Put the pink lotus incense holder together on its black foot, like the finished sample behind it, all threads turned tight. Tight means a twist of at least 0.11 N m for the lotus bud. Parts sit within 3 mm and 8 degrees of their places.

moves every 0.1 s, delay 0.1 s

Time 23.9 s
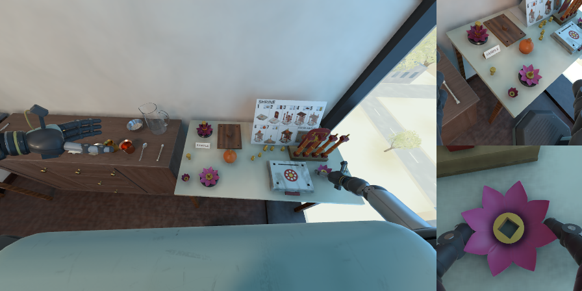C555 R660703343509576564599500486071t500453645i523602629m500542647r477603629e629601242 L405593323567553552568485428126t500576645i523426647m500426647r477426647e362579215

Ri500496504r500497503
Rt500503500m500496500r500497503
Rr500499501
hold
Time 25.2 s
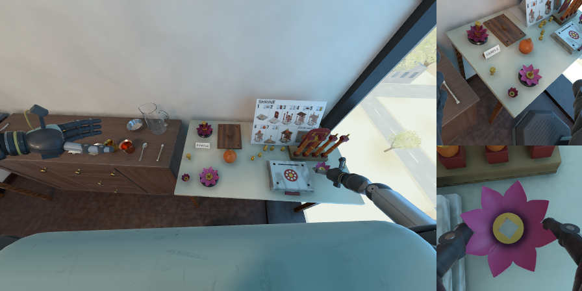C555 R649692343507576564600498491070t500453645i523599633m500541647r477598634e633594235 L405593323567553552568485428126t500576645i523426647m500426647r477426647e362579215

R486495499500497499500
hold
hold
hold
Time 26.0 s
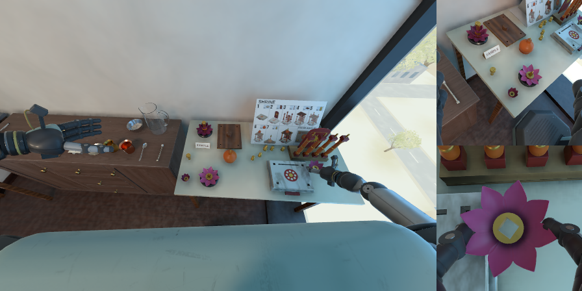C555 R637689343504577564600495499070t500453645i523599633m500541647r477598634e634592233 L405593323567553552568485428126t500576645i523426647m500426647r477426647e362579215

R449493499499492498500e499501500
R445494500499492498500e498504502
R443494500500491498500e495509502
R442495499500491498500e493512502
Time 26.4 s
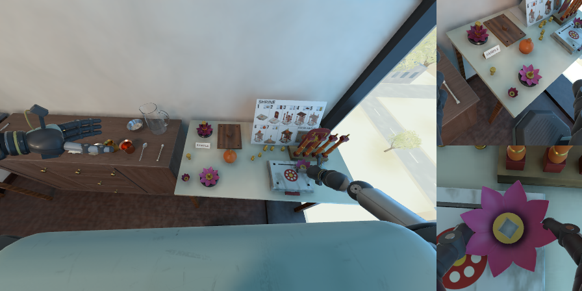C555 R615686344500577564599492510070t500453645i523599633m500541647r477598634e633594232 L405593323567553552568485428126t500576645i523426647m500426647r477426647e362579215

R443495500500491498500e491514505
R443495499499492499500e489517506
R442495498499492499500e487519506
R443495498499492499500e485520507
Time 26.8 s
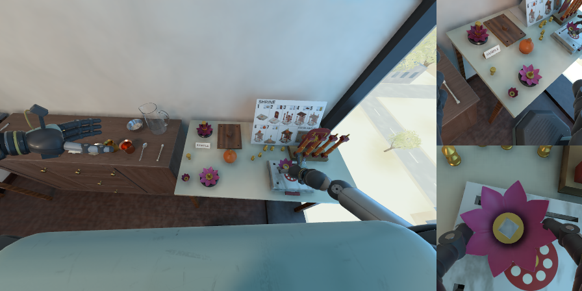C555 R589684343494578562597490523069t500453645i523599633m500541647r477598634e628601234 L405593323567553552568485428126t500576645i523426647m500426647r477426647e362579215

R443495498499492500500e483521508
R443494497499493500500e481522508
R444494496500493500500e480522508
R443494496500493501500e478522509
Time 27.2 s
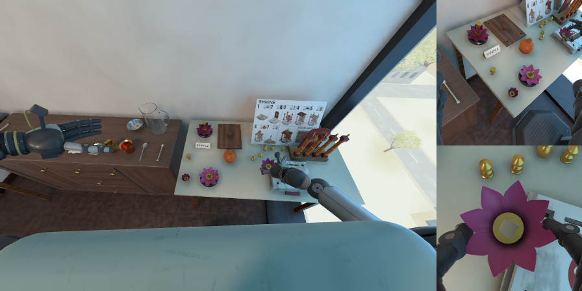C555 R564682342488579560594489533069t500453645i523598633m500541647r477598634e620611237 L405593323567553552568485428126t500576645i523426647m500426647r477426647e363579215

R443494495499494501500e475522510
R443494495499495501500e473522510
R444494494500495502500e473521510
R443493493500495503500e472519511
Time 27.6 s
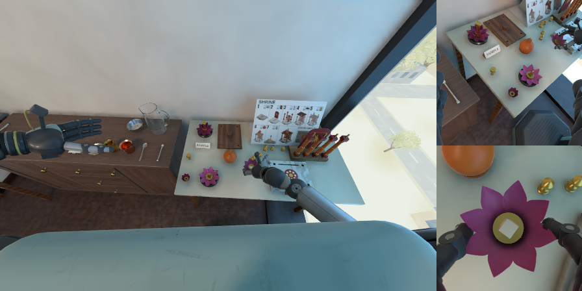C555 R539680340482579558590491542069t500453645i523598633m500541647r477598634e609620242 L405593323567553552568485428126t500576645i523426647m500426647r477426647e363579215

R444493493500496503500e472517512
R444493493500496503500e471516514
R445495492500496503500e471514515
R448496493500496503500e471512515
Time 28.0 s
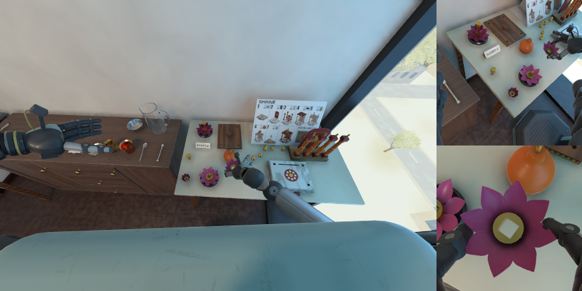C555 R514677337475579556588494547069t500453645i523598633m500541647r477598634e597627247 L405593323567552552568485428126t500576645i523426647m500426647r477426647e363579215

R453499493500497503500e473510514
R459501494500498504500e476508512
R465504494500498503500
R472506495500498503500
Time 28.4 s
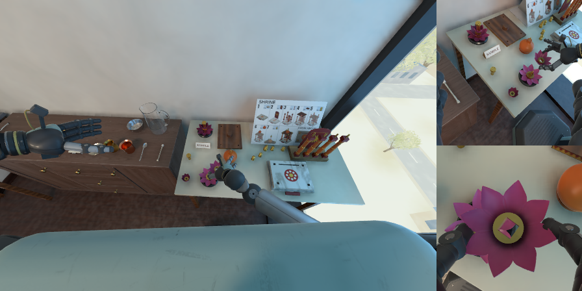C555 R494678335469577555586498551069t500453645i523598633m500541647r477598634e586631252 L405593323567552552568485428126t500576645i523426647m500426647r477426647e363579215

R482509496
R490510497
R497506499501499501500
R500501499
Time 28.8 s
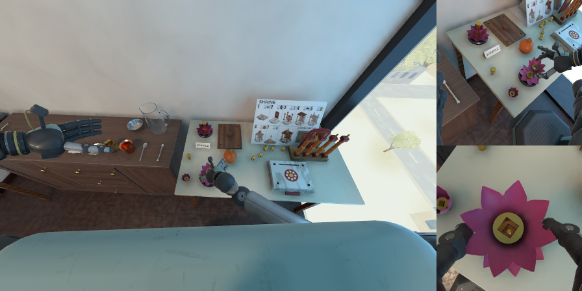C555 R487682333467577555585500552069t500453645i523598633m500541647r477598634e582632253 L405593323567552552568485428126t500576645i523426647m500426647r477426647e363579215

hold
R501499499
R501500499499500500500
R501504499496500499500
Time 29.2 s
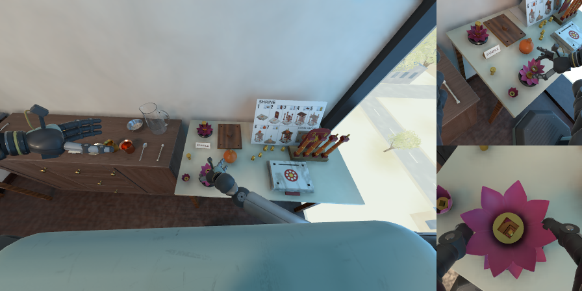C555 R487682333466576555585500553069t500453645i523598633m500541647r477598634e582632253 L405593323567552552568485428126t500576645i523426647m500426647r477426647e363579215

R502509498494501497500
R502513498495501498500
R502515498e496501501
R502514498e499500503
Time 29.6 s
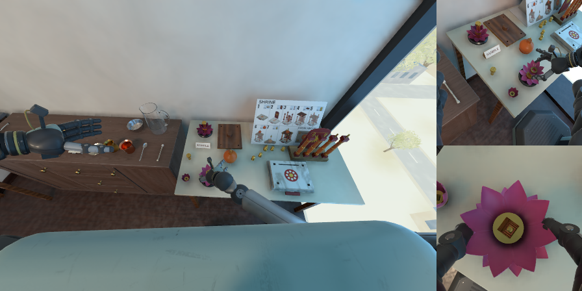C555 R487687333468581550586502552069t500453645i523598633m500541647r477598634e579633252 L405593323567552552568485428126t500576645i523426647m500426647r477426647e363579215

R502510499
R501505499
hold
hold
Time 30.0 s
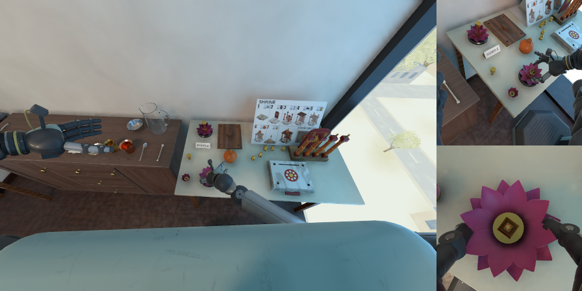C555 R487691333468581550586502552069t500453645i523598633m500541647r477598634e579633252 L405593323567552552568485428126t500576645i523426647m500426647r477426647e363579215

hold
R501500499499499500500
R501501499
R501502499
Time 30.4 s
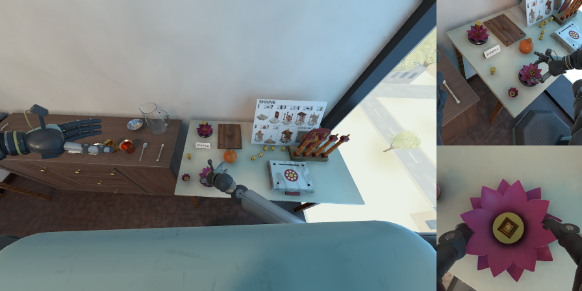C555 R487691333468581549585502553069t500453645i523598633m500541647r477598634e579633252 L405593323567552552568485428126t500576645i523426647m500426647r477426647e363579215

R501503499
R501504499
R501504499
R501505499
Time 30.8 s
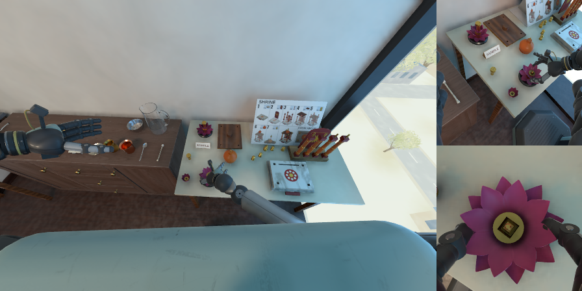C555 R487693333468581549585502552069t500454645i523598633m500541647r477598634e579633252 L405593323567552552568485428126t500576645i523426647m500426647r477426647e363579215

R501505499
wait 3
R501500499t500501500m500498500
Rt500499500m500499500
Rm500501500
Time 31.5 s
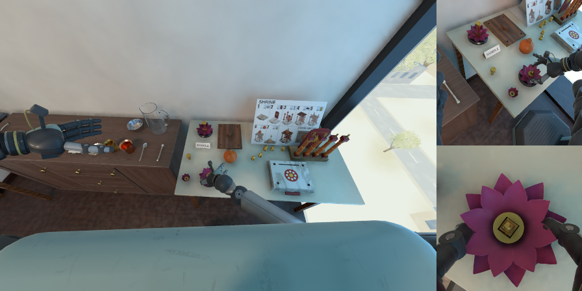C555 R487695333468581549585502552070t500453645i523598633m500541647r477598634e578633252 L405593323567552552568485428126t500576645i523426647m500426647r477426647e363579215

Rt500499500
Rt500498500m500502500
Rm500502500
Rt500495500m500506500
Rt500495500i500502498m500508500r500502498
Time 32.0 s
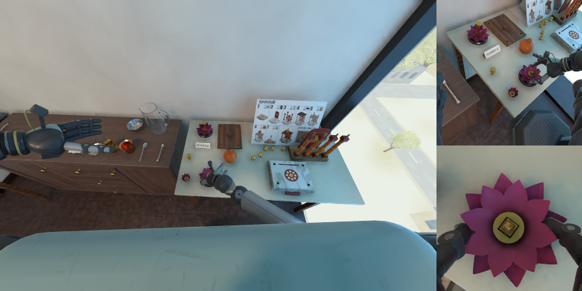C555 R487695333468581549585502552072t500452645i523598633m500542647r477598634e578633252 L405593323567552552568485428126t500576645i523426647m500426647r477426647e363579215

Rt500496500i500503497r500504497
Rt500499500r500504496
Ri500503497
Rr500503497
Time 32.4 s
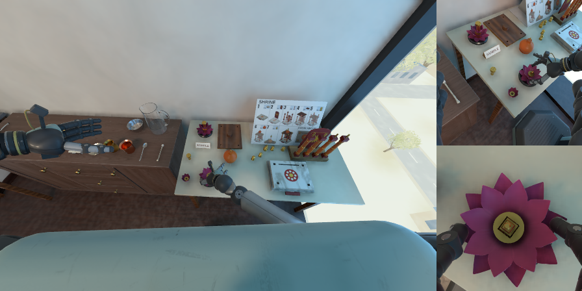C555 R487695333468581549585502552083t500448645i523601631m500550647r477600631e578633252 L405593323567552552568485428126t500576645i523426647m500426647r477426647e363579215

hold
hold
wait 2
R504489499
R509479499500501500500
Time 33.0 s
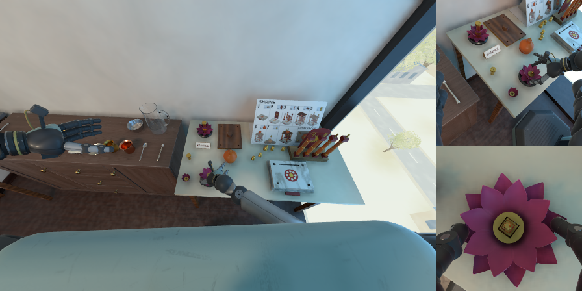C555 R487694333468581549585502553083t500449645i523602629m500550647r477602629e579633252 L405593323567552552568485428126t500576645i523426647m500426647r477426647e363579215

R520475499501504500500
R531477499502506501500e524494492
R544481498502508501500e533491488
R553485498503509501500e536488483
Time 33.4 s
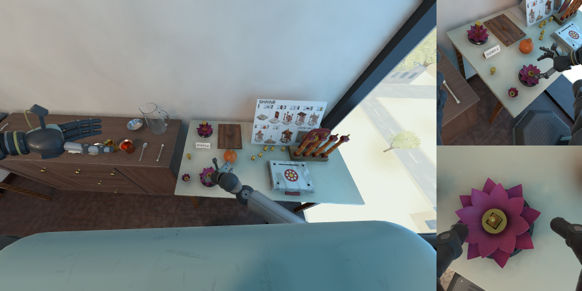C555 R498685333471580552588502547083t500449645i523602629m500550647r477602629e589631248 L405593323567552552568485428126t500576645i523426647m500426647r477426647e363579215

R556490498503510501500e536486480
R557494499503511501500e535483481
R558498499504511501500e534481481
R558499498504511501500e532480481
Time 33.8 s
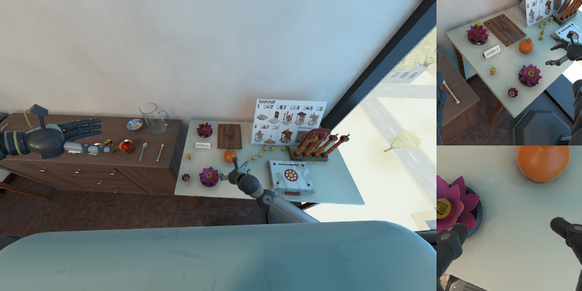C555 R522681333478578559595502533083t500449645i523602629m500550647r477602629e604623239 L405593323567552552568485428126t500576645i523426647m500426647r477426647e363579215

R559499498504511500500e530479482
R559499498504511500500e528477484
R560500497504512500500e527476484
R558500496504512500500e524476486
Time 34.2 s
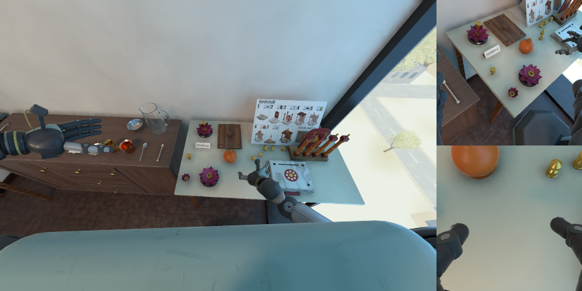C555 R547681333488574566599501517083t500449645i523602629m500550647r477602629e617613232 L405593323567552552568485428126t500576645i523426647m500426647r477426647e363579215

R559499496504511500500
R558499496504511500500
R558500495505511500500
R558500495505510499500e518476492
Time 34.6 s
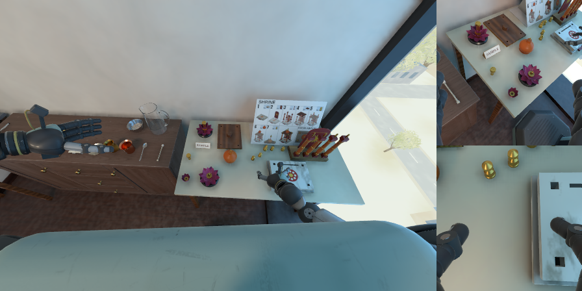C555 R573681332499570571600501500083t500449645i523602629m500550647r477602629e626602227 L405593323567552552568485428126t500576645i523426647m500426647r477426647e363579215

R558499494505510499500e517475495
R558499494505510499500e515476495
R557499493505510499500e512479495
R554499493504509498500e510482497
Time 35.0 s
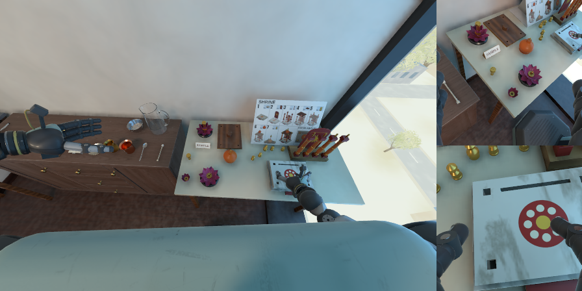C555 R598681330511565575599501485083t500449645i523602629m500550647r477602629e633591225 L405593323567552552568485428126t500576645i523426647m500426647r477426647e362579215

R550499494504508498500
R544499495504507499500
R538500495503506499500
R531499496503505499500
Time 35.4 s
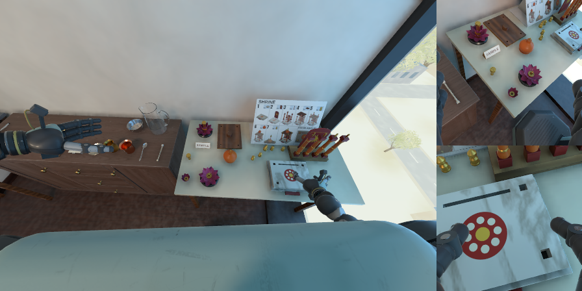C555 R619680328520560577597500474083t500449645i523602629m500550647r477602629e636586224 L405593323567552552568485428126t500576645i523426647m500426647r477426647e362578215

R523499497503504499500
R517500497e502496501
R510499498501501499500e502497503
R503499499
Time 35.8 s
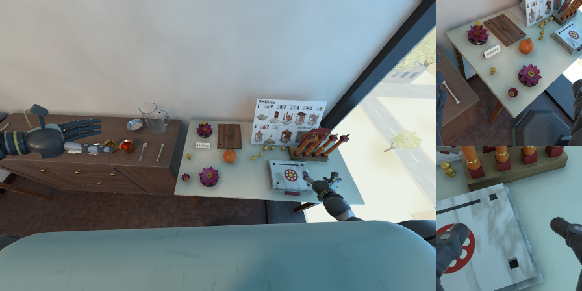C555 R628680327524558578595500470083t500449645i523602629m500550647r477602629e637584224 L405593323567552552568485428126t500576645i523426647m500426647r477426647e362578215

hold
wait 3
Li500498499r500498499
Li500491496r500491496
Li500483491r500483491
